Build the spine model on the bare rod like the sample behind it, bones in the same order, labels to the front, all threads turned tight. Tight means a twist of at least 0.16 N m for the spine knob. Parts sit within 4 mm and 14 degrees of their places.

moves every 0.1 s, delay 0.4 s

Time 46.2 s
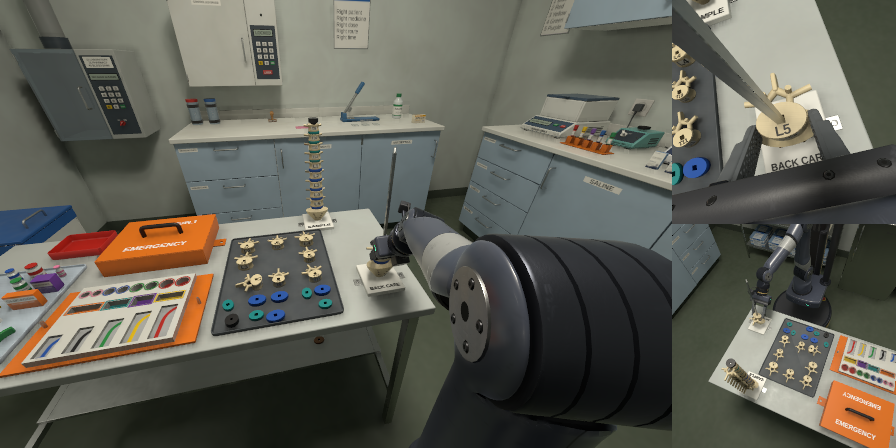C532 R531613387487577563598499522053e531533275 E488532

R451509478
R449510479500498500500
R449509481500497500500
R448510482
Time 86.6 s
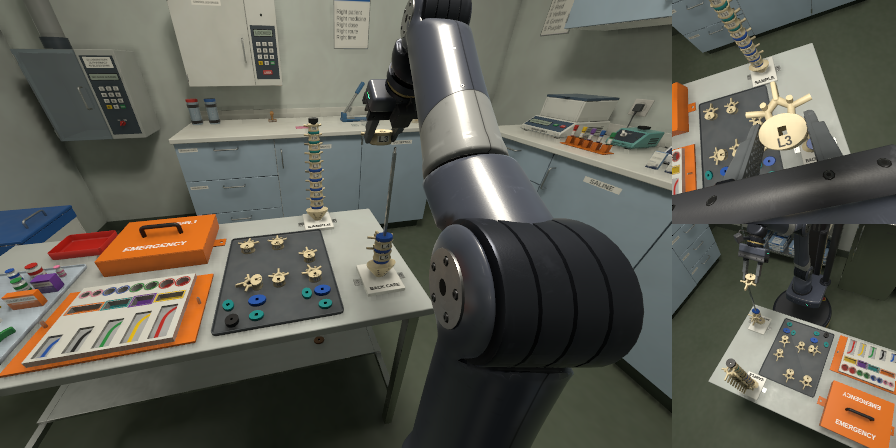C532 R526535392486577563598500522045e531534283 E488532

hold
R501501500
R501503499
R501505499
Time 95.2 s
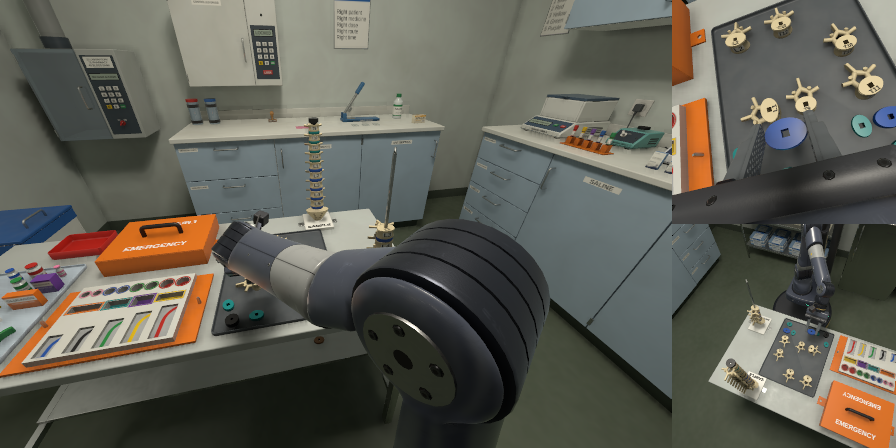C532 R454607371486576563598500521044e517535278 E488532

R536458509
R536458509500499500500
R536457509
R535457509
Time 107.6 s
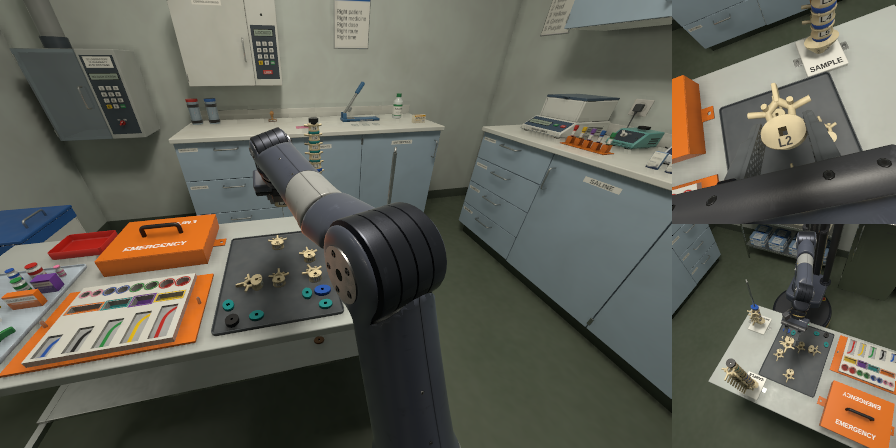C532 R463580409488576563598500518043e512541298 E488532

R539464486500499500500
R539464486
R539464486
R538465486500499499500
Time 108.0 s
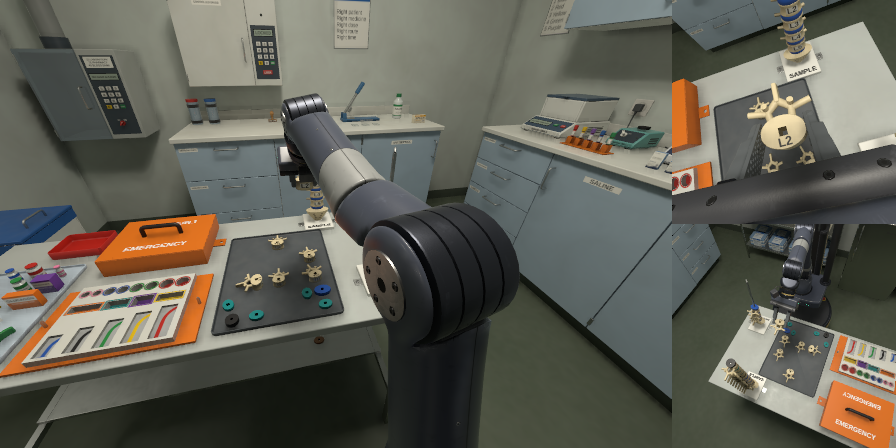C532 R482563403487576563598500519043e521536288 E488532

R539466486
R542470488
R546476490500500500500
R548487494
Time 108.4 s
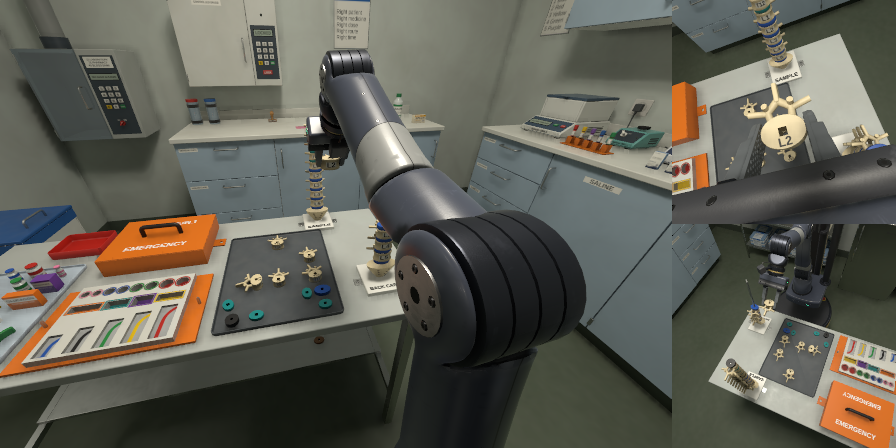C532 R499547397487576563598500520043e526535283 E488532

R546495497
R534500499500500500500
R521502500
R510502501
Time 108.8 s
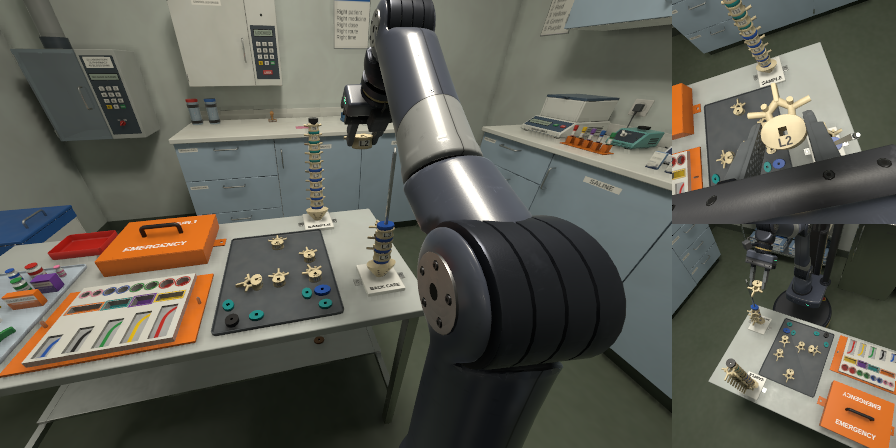C532 R515536393486576563598500521043e529534283 E488532

hold
hold
hold
hold
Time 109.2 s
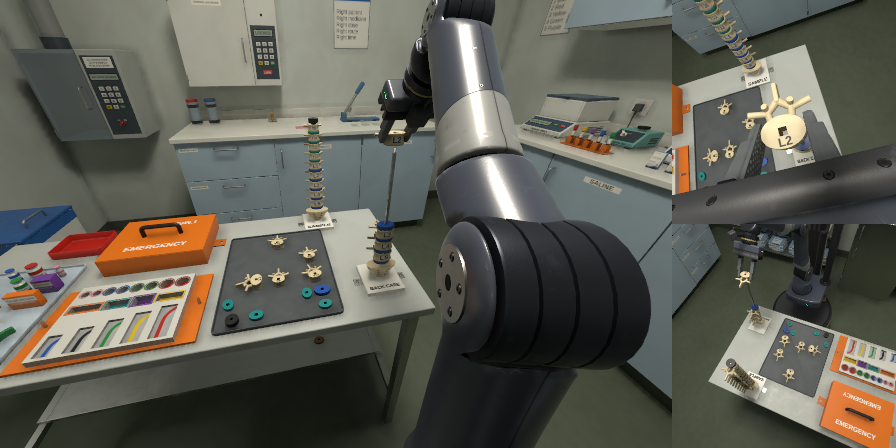C532 R530536392486576563598500521043e532534283 E488532

R500500499
R499501499
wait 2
R500500500
hold
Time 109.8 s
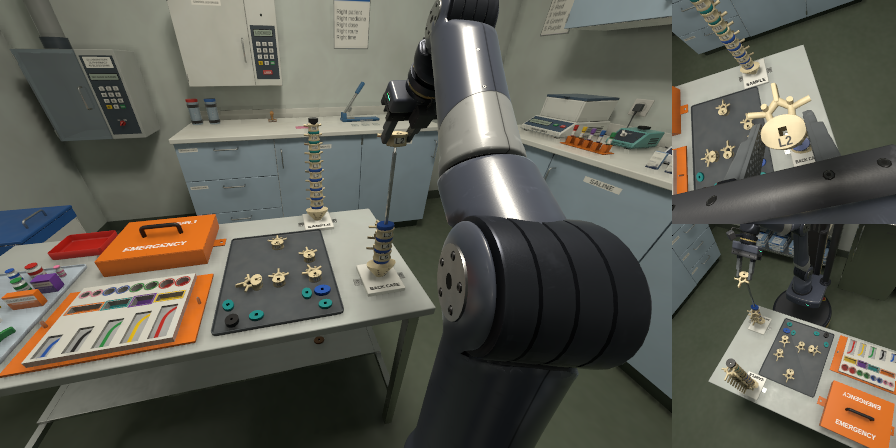C532 R531536392486577563598500521043e532534283 E488532

hold
R501502499
R501504499
R500505499
R500505500
R500505500
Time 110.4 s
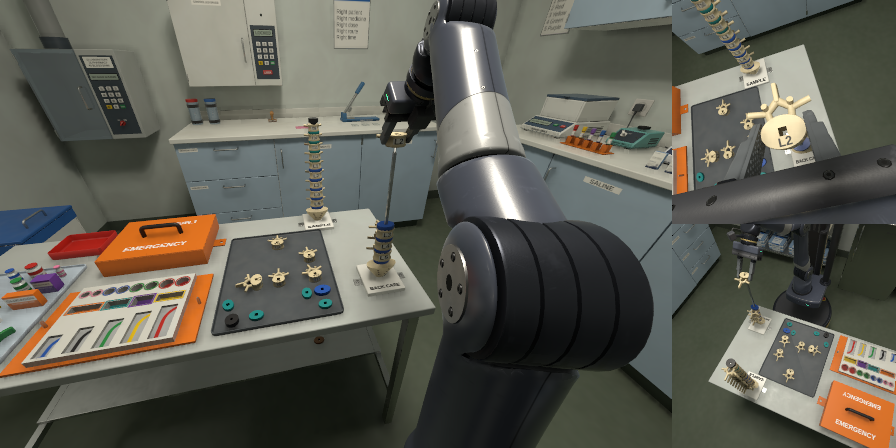C532 R530536392486577563598500521043e532534283 E488532

R501504500
hold
hold
R500500499
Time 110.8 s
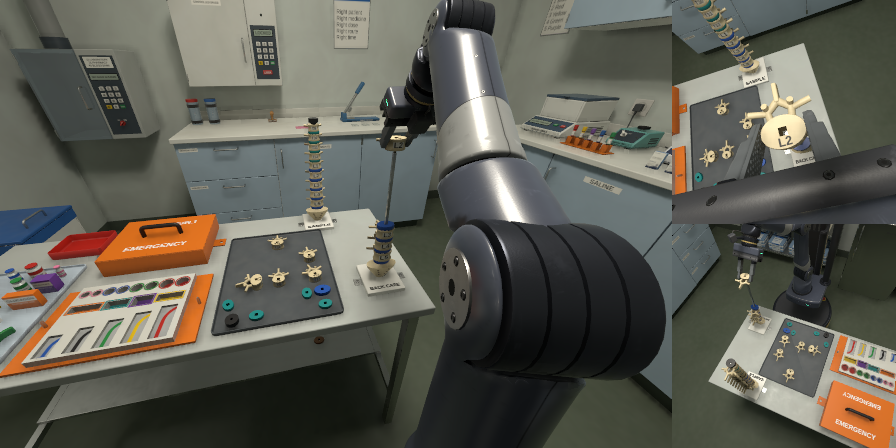C532 R530538392486577563598500521043e532534281 E488532

hold
hold
R500505500
R500513500
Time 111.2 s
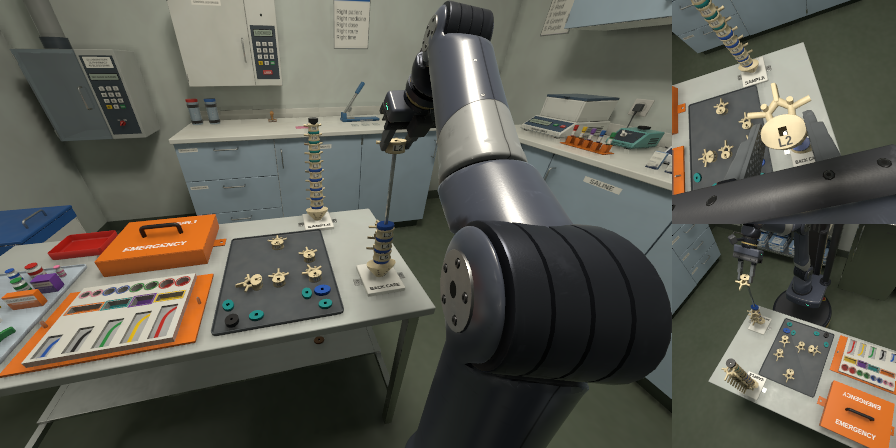C532 R531540392486577563598500521043e532534281 E488532

R500526499
R501537500
R501546500
R500550500
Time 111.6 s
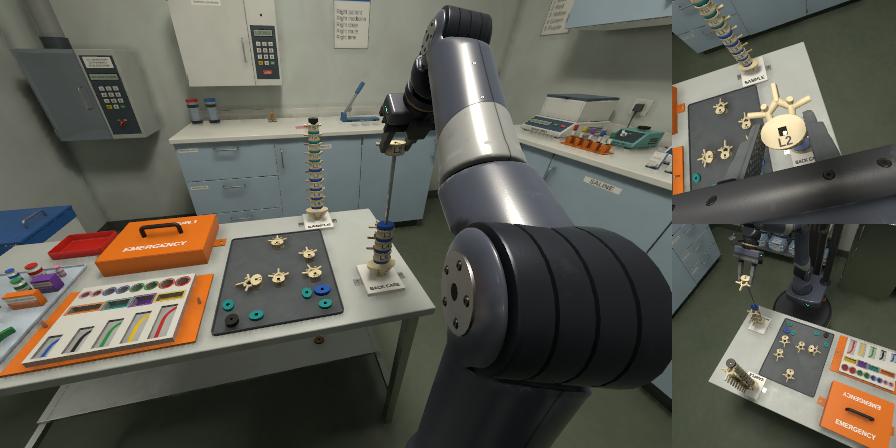C532 R530542392486576563598500521043e531534280 E488532

R500553500
R500553500
R500547500
R500539500
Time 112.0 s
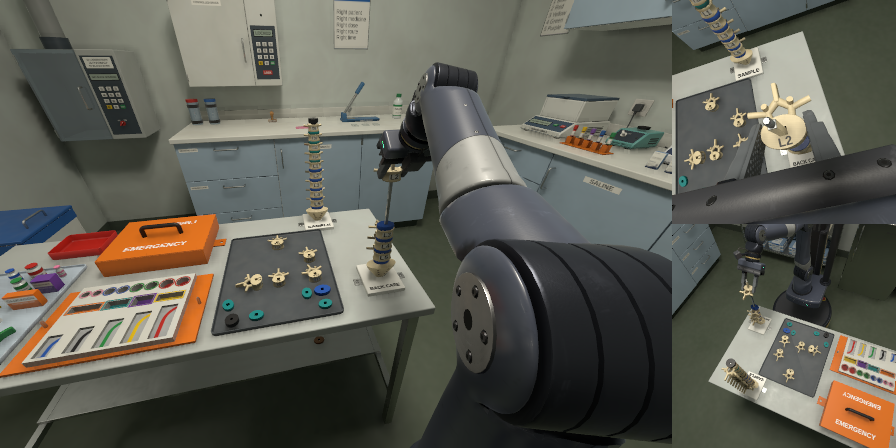C532 R531558392486576563598500521043e531533274 E488532

R501527500
R501515500500500500510
R500506500500500500509
hold
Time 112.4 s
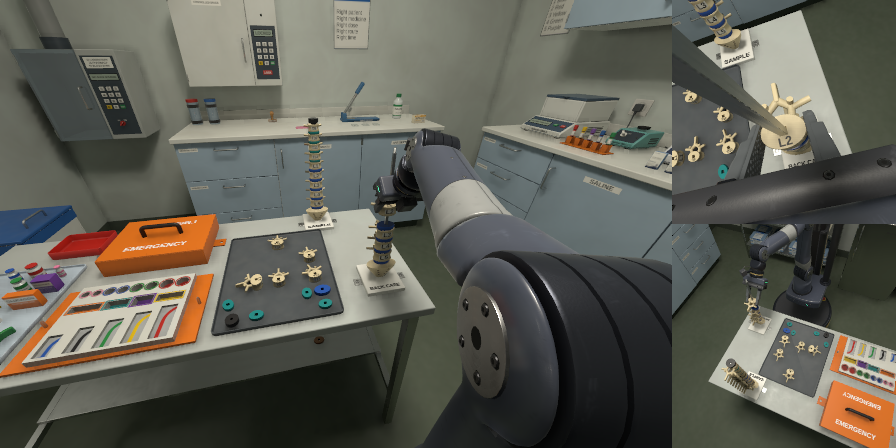C532 R530580392487576563598500521043e531533271 E488532

hold
hold
hold
R502499493
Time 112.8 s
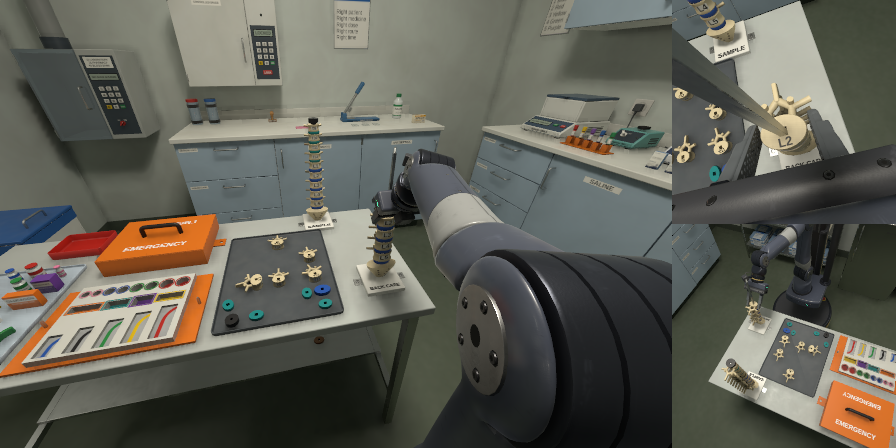C532 R530586392487576563598500521052e531533271 E488532

R503499485500500500492
R502499476499501500500
R498501471498503500500
R489505476496509500500
R483509486493515499500
R480512493492517499500
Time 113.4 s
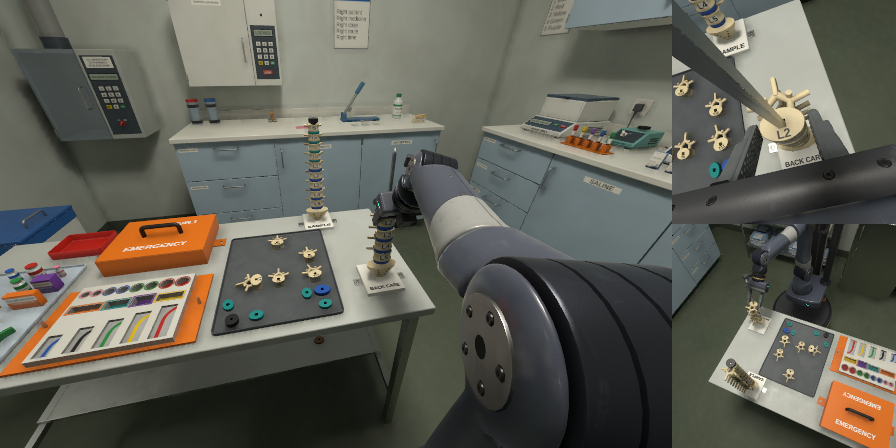C532 R531586389487576563598500521048e530533268 E488532

R479512495492517500500
R479512496492517500500
R479513496492518501500
R479513496492518502500
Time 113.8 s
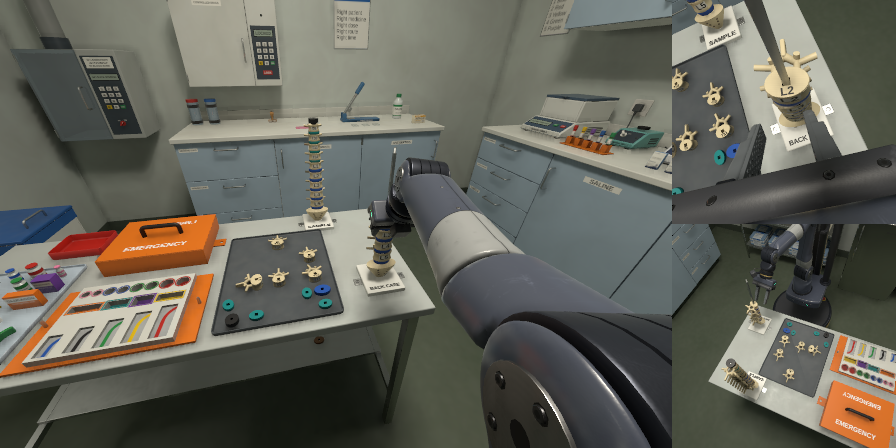C532 R533589383495580560600500508044e536533264 E488532

R479514496492518502500
R479515497493518503500
R479514497493517503500
R479515496493517504500
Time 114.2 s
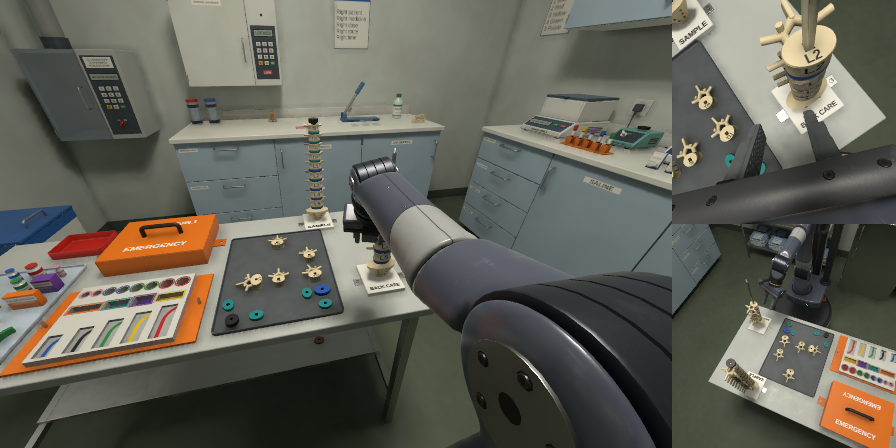C532 R518594378509587549599500483044e530533266 E488532

R480516497493517504500
R481516497493517504500
R480516497494517505500
R481516498494517506500
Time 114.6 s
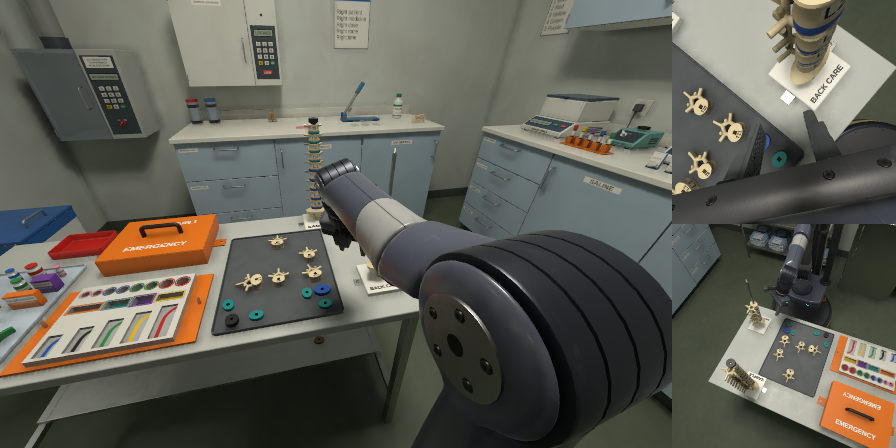C532 R508600376517592536591500458044e526533276 E488532

R481516498494517506500
R481517498495517506500
R481518498496517506500
R481518499496517507500
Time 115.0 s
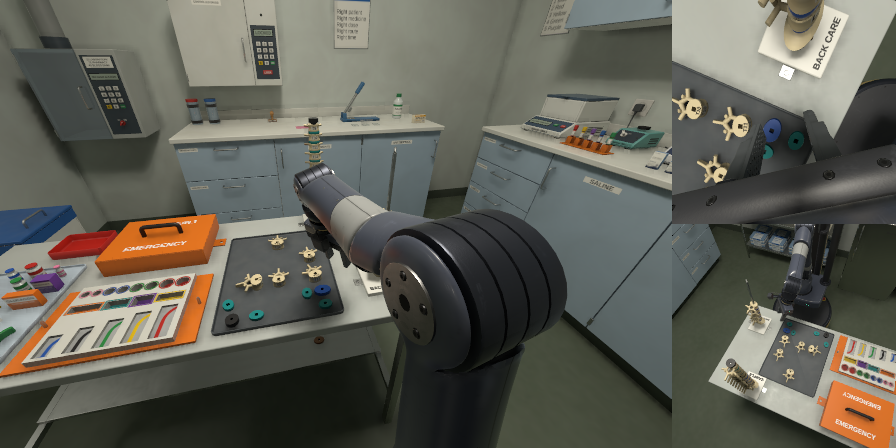C532 R498608375518596520575500433044e520536288 E488532

R481518499496517507500
R481518498496517507500
R481518498497516507500
R484514498498514507500
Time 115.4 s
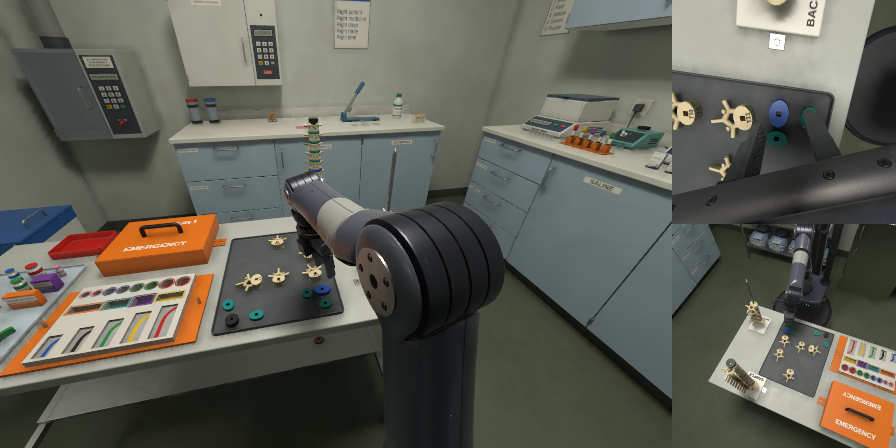C532 R491615374514599510557500418044e517538293 E488532

R488511499499511505500
R494506499499506503500
R498502499
hold
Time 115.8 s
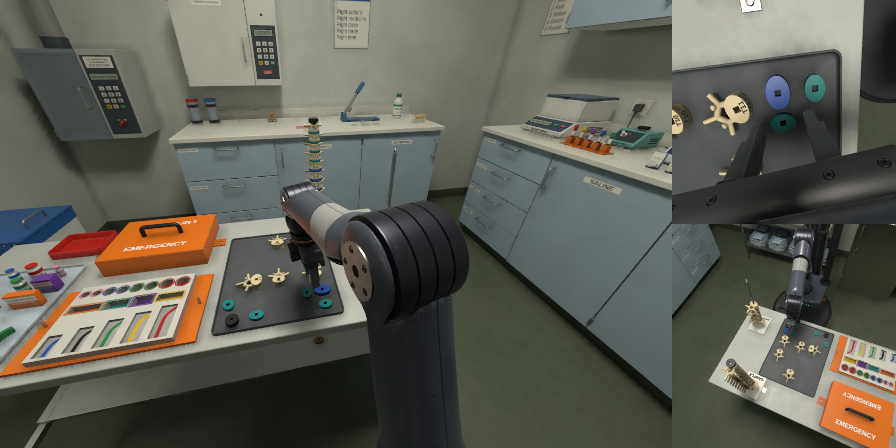C532 R482623373505600502535500406044e514541299 E488532

hold
R501504500501501500500
R501509500
R501516500
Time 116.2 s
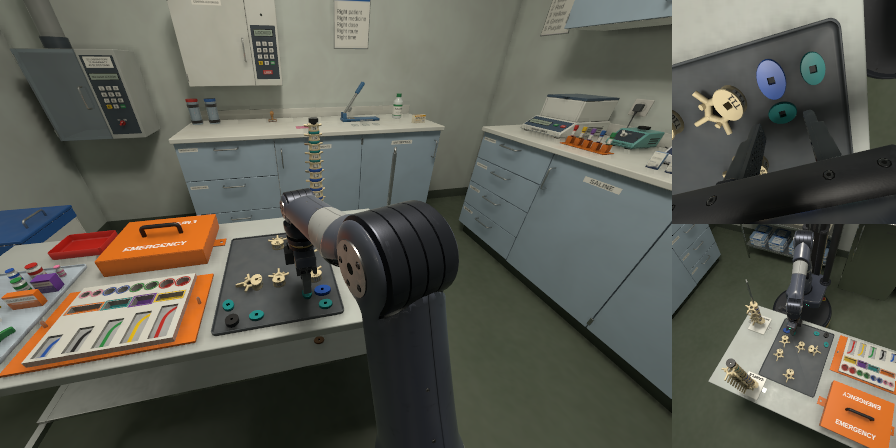C532 R479626373500600500525499403044e514541300 E488532

R500519500500501500500
R500515500
R501509500
R501504499
hold
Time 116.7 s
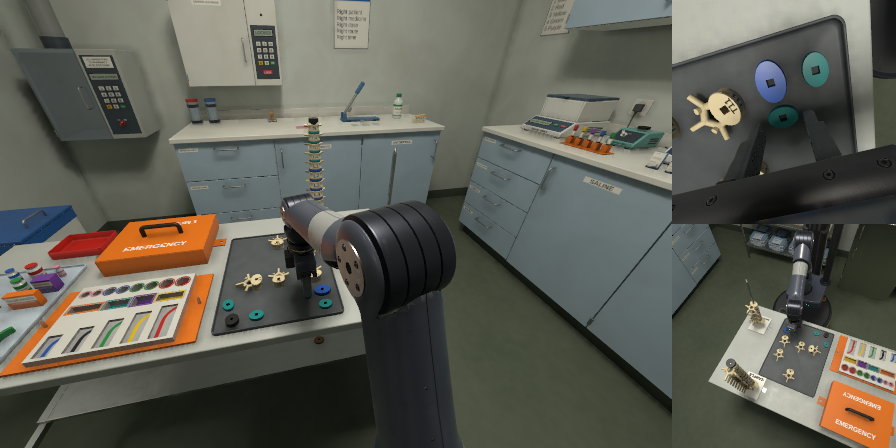C532 R479630373500600500524500403044e513542301 E488532

hold
R501499500500500500484
hold
hold
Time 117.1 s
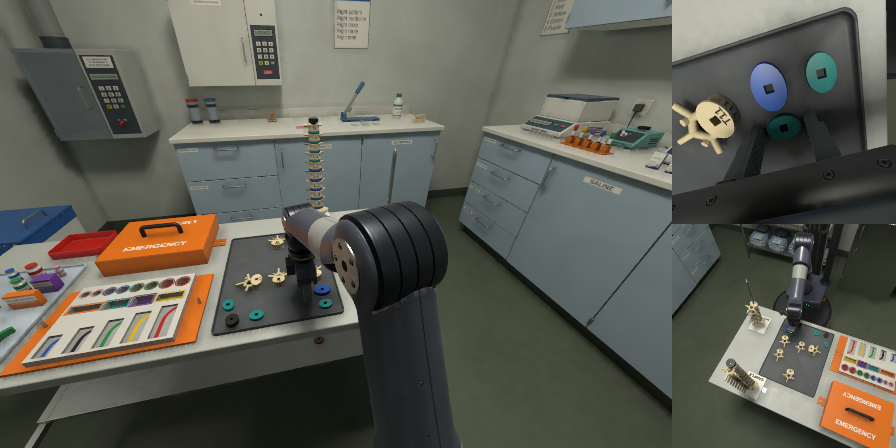C532 R479635373500600500523500403044e512543303 E488532

hold
hold
R500497499
R500494499500500500490
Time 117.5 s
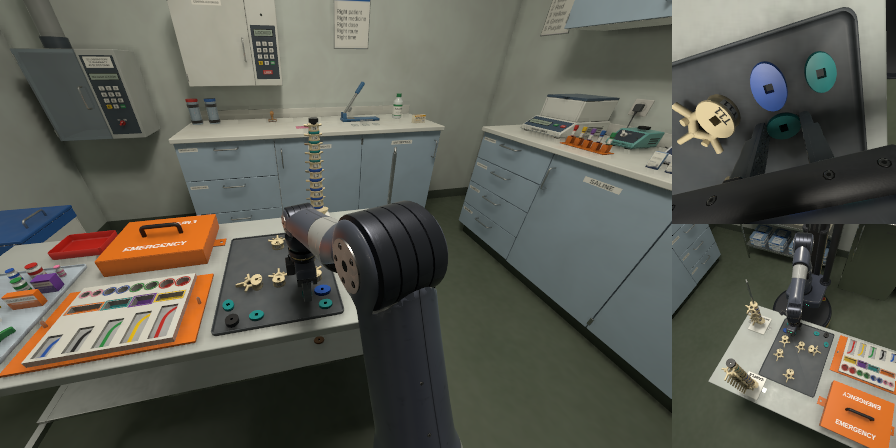C532 R479635373500600500523500403035e512543303 E488532

R501491500
R500490500500498501500
R493492498500492501500
R487495496500483500500
R490498497500472500500
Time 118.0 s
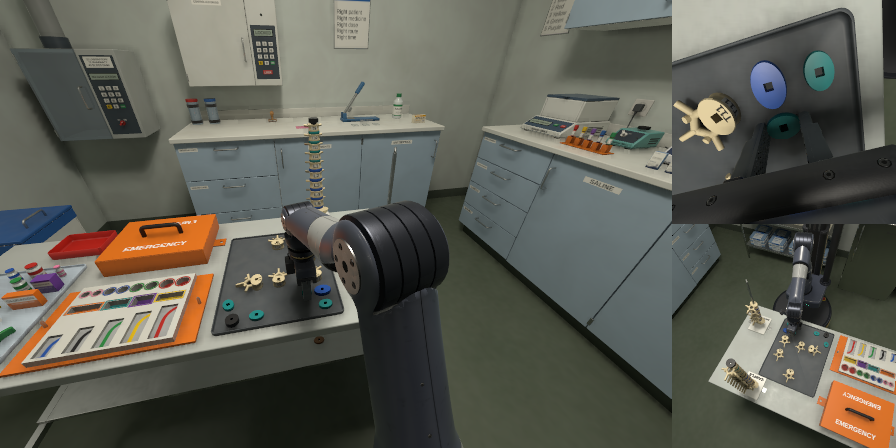C532 R479633373501600500523500403034e512542302 E488532

R497499499500463500500
R500499500500459501500
R501499500500459501500
R501499499500458500500
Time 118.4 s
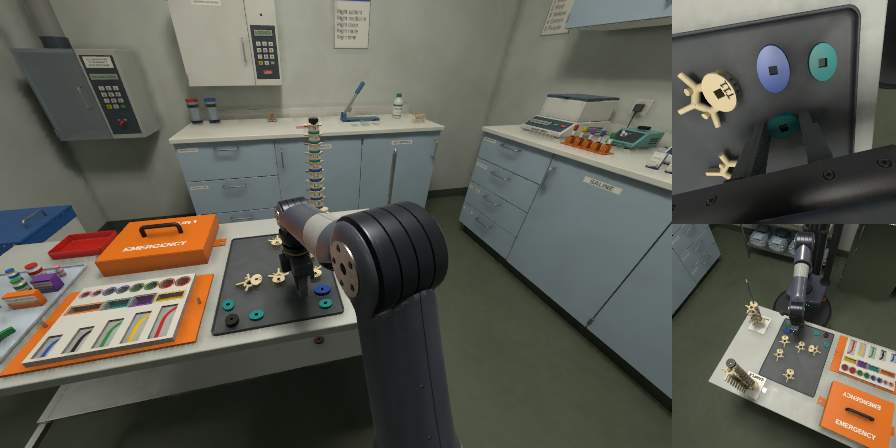C532 R475631372500600500541500409034e512542302 E488532

R501500499500458500500
R501500499500458500500
R501499500500460500500
R500499500500468500500
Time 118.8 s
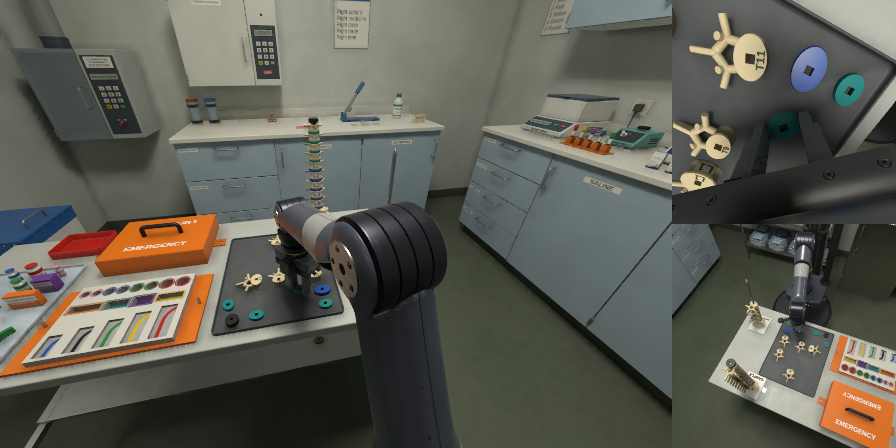C532 R475631373500600500585500448034e512542302 E488532

R500501500500477500500
R501506499500487500500
R501511499
R501510500
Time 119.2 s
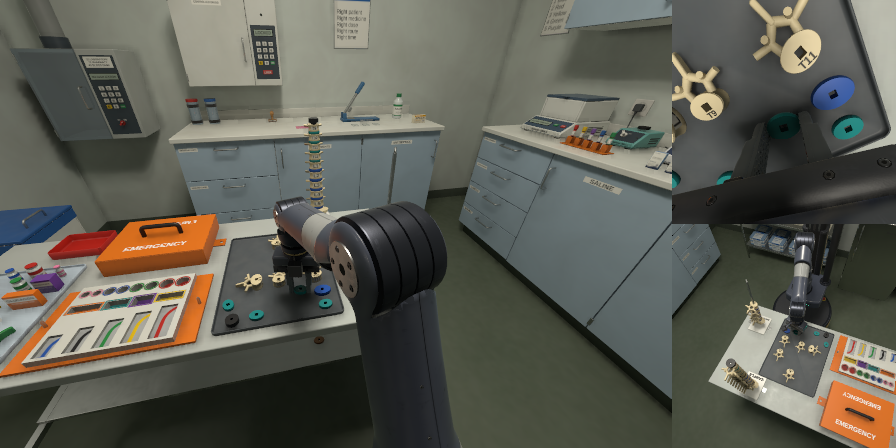C532 R475631372500600500599500510034e511542302 E488532

R501506500500500500510
hold
hold
hold
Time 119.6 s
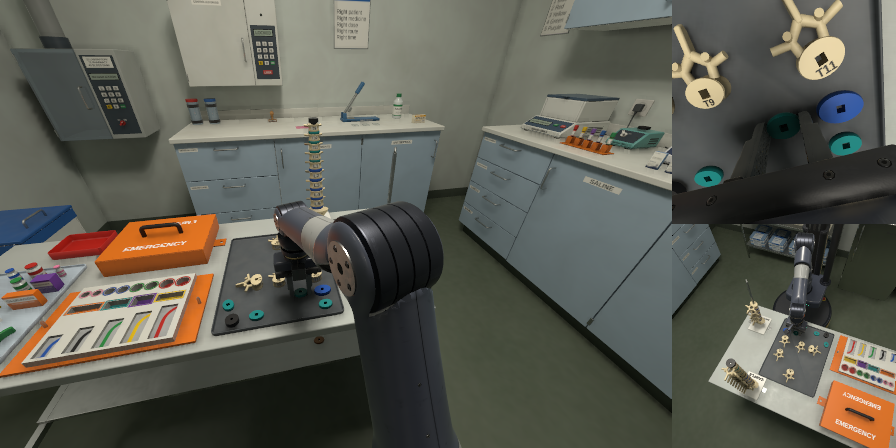C532 R475634372500600500598500522034e511543303 E488532

R500498500
R500494500505500501500
R501489499510500503510
R503484499514501504500
R505483501516501503500
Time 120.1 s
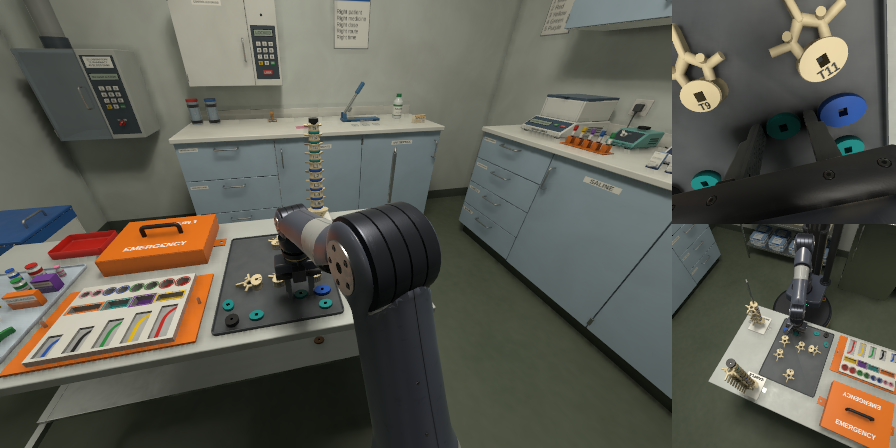C532 R475635372500600500598500522044e511543303 E488532

R510487502517500503500
R515493503517500504500
R517497504517500504500
R518498505517501503500
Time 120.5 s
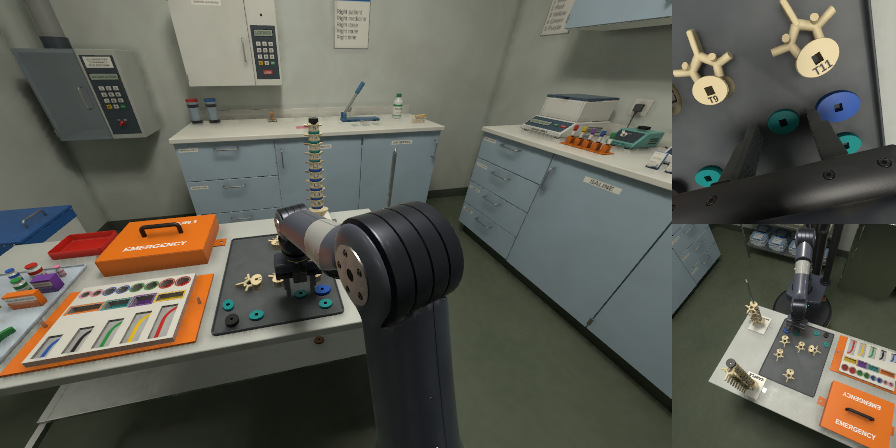C532 R475631372497599513598500521054e514540296 E488532

R518498505516501503500
R517498504516500503500
R516499503515500503500
R513499503512500503500
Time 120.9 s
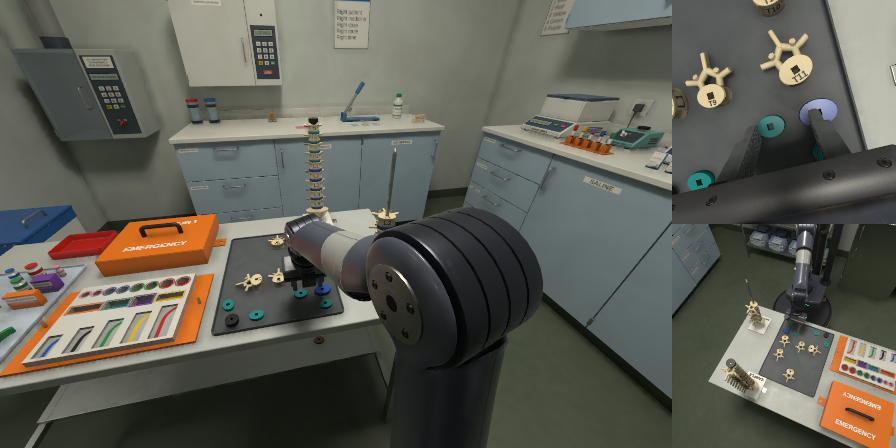C532 R481627374492592537598500521054e520535284 E488532

R507499502507500502500
hold
hold
hold
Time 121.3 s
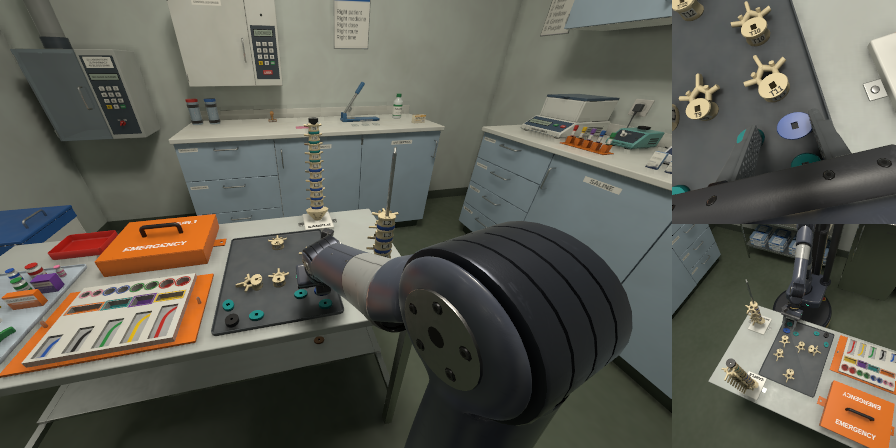C532 R488627376487579560598500521054e525533276 E488532

R500503501
R500507503
R500512504
R500514503500499500500
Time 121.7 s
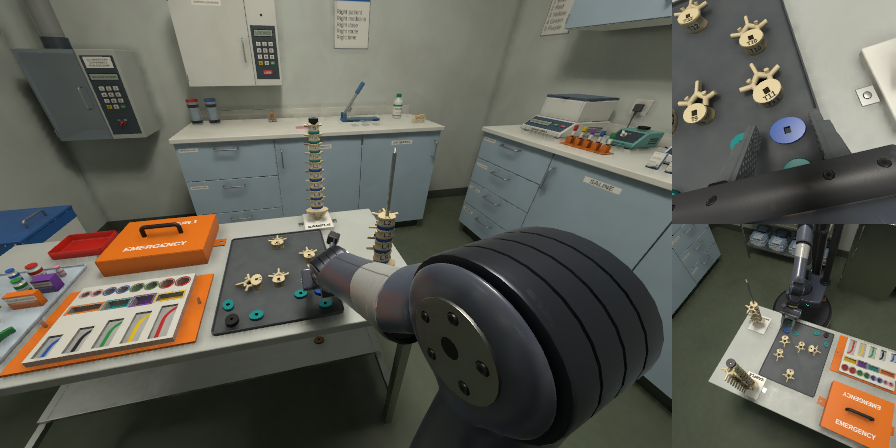C532 R489626376486577563598500521054e526533275 E488532

R500511502
R500507501
hold
hold
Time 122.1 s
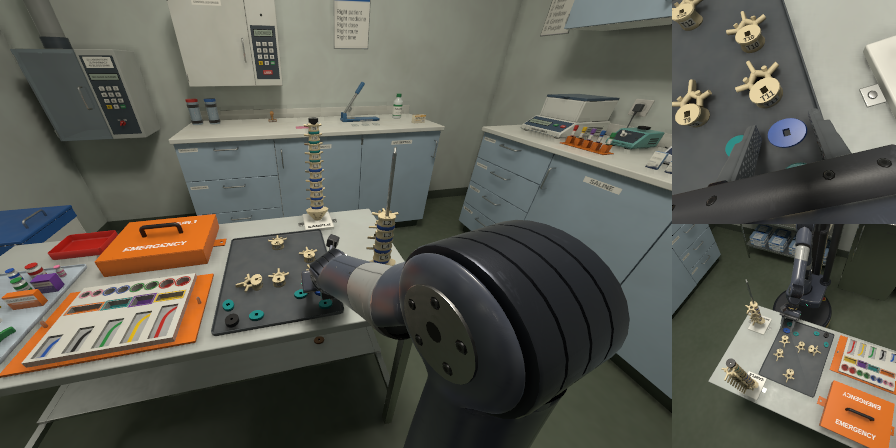C532 R489630377486577563598500521054e524534278 E488532

hold
R500500499500500500484
hold
R501499500
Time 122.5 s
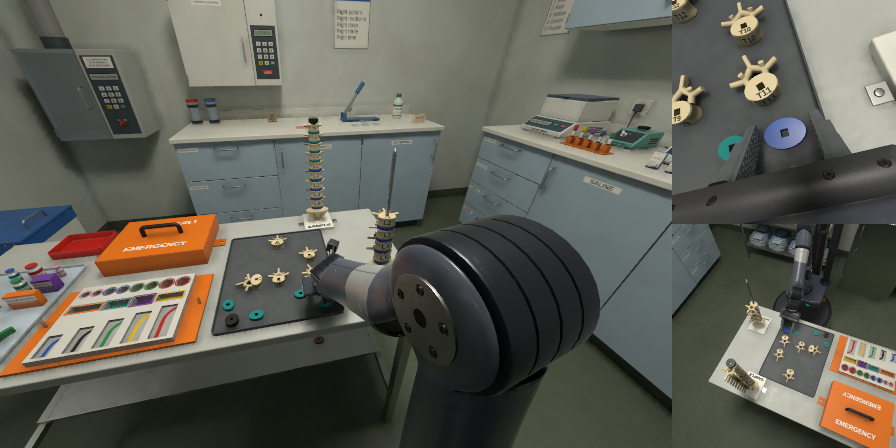C532 R489633378486577563598500522054e523534281 E488532

hold
hold
R500500500
R500496500500500500490
R500488500
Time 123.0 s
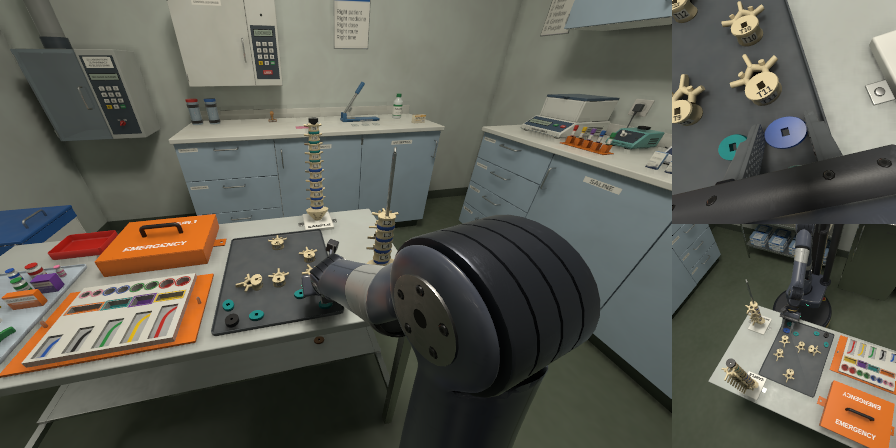C532 R489633378486577562598500522044e523534281 E488532

R501475500
R502461501
R505451503
R509446504
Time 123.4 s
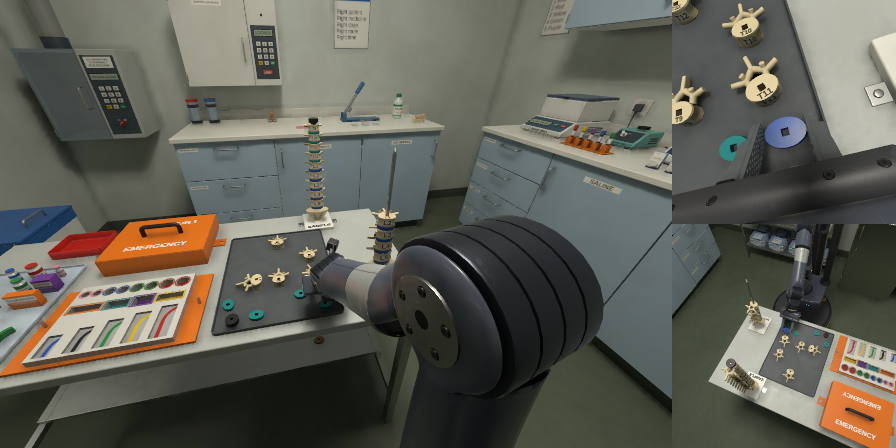C532 R489632378486577562598500522044e524534280 E488532

R512445504
R515445505
R517446505
R518446506
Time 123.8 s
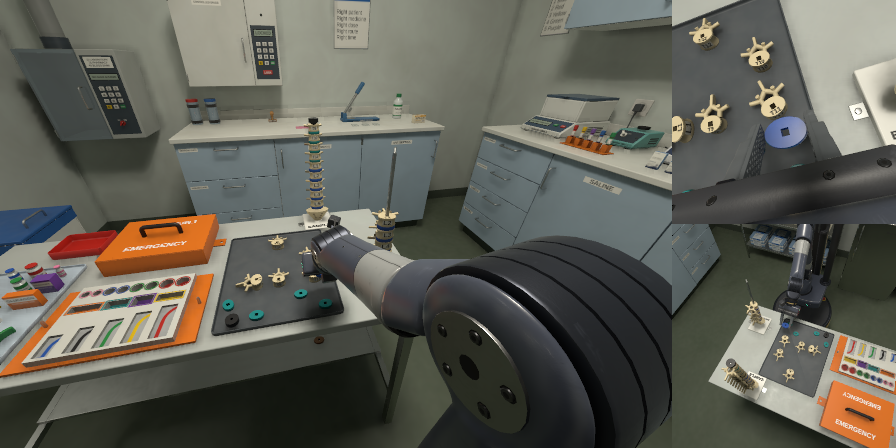C532 R490614379486577563598500522044e527533272 E488532

R517447506
R517447506
R518447505
R518447506
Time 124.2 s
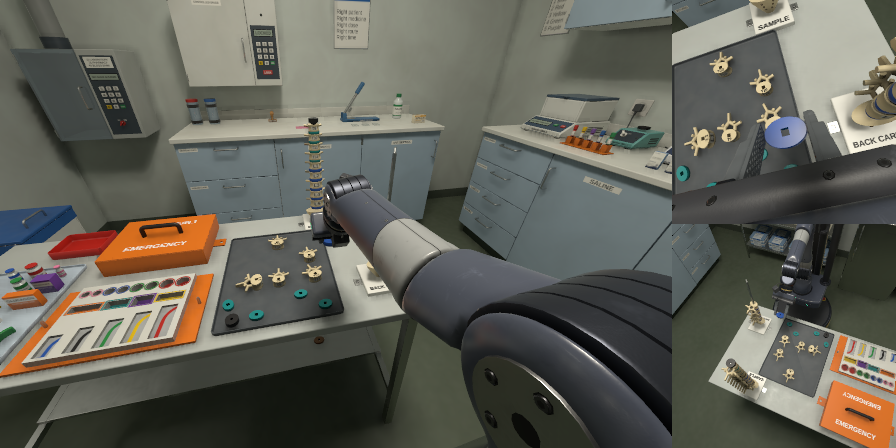C532 R497590381486577563598500521044e530533265 E488532

R518447506
R517447506
R520448506
R525451508
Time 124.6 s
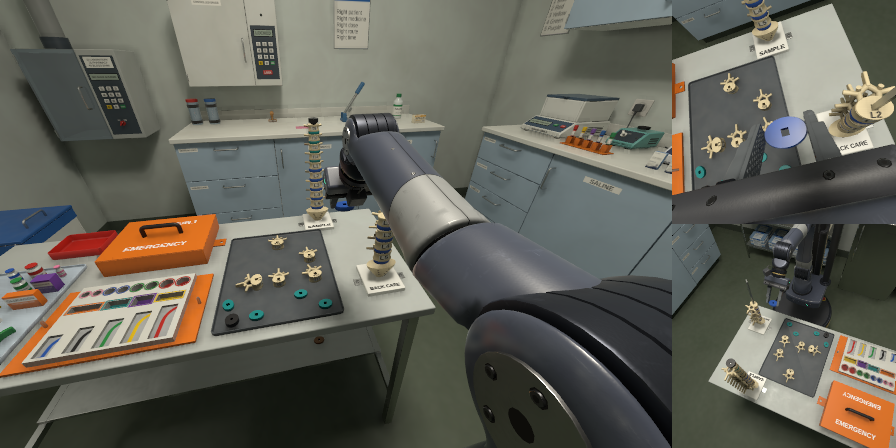C532 R505564384486577563598500521044e530533265 E488532

R532461510
R540475513
R538490512
R528499508
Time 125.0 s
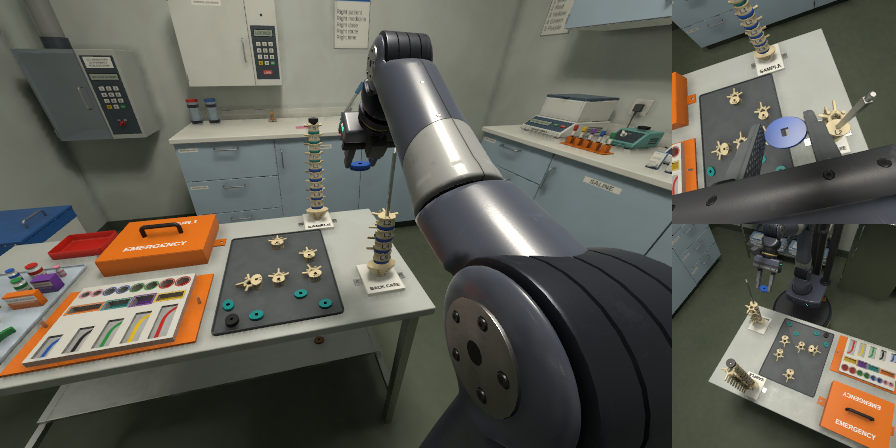C532 R513545386487577562598500521044e529533271 E488532

R516501504501500500500
R506501502
hold
hold
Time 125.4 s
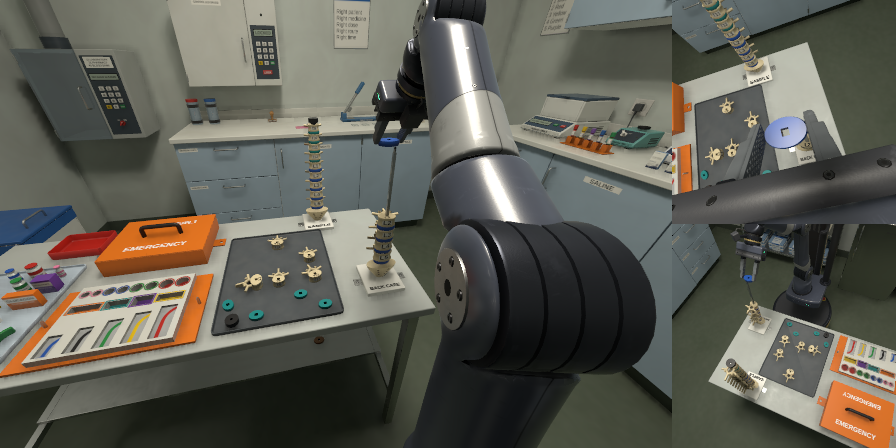C532 R528536391486577563598500521044e531534282 E488532

hold
R500501499
R500503499
R500505499
R500505499
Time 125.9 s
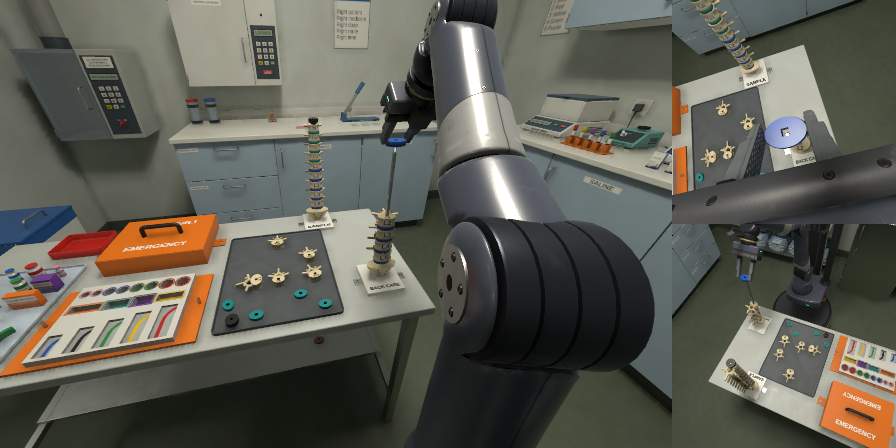C532 R531536392486576563598500521044e532534283 E488532

R500505499
R500505499
R500504500
R501501500
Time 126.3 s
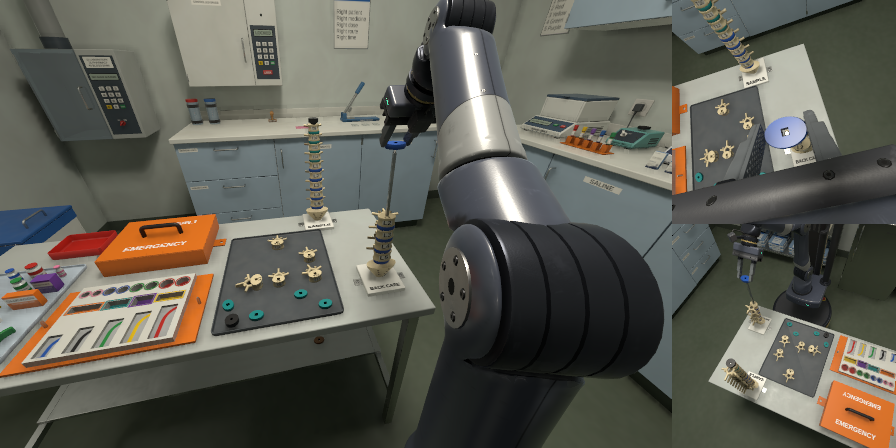C532 R530538392486576563598500521044e532534281 E488532

hold
hold
hold
R500505500
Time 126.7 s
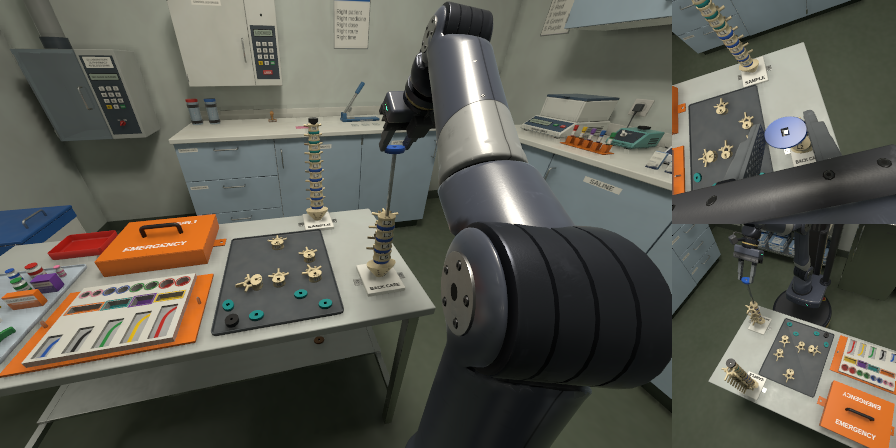C532 R530540392486576563598500521044e531534280 E488532

R500512499
R500522499
R500531500
R500540500
R500545500
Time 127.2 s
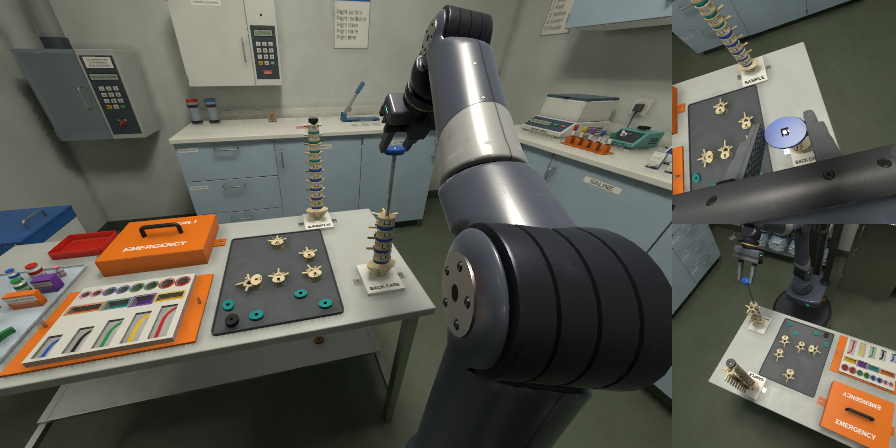C532 R530541392486576563598500521044e531534280 E488532

R501548500
R500548500
R500542500
R500534500
